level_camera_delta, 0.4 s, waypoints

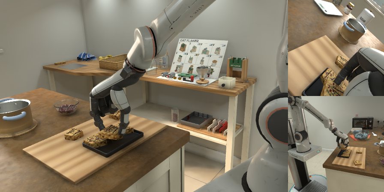R -117 350 735, 0 100 0, -90 0 43, 29, tips 21 32 177, 21 101 178, 9 64 89, -14 60 80, -31 59 73. Base. Camera 430, -2 32 95, 100 5 0

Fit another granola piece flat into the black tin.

R518499521499450501485t501507499i501492499m500500500r499500500l501500500 B500500500
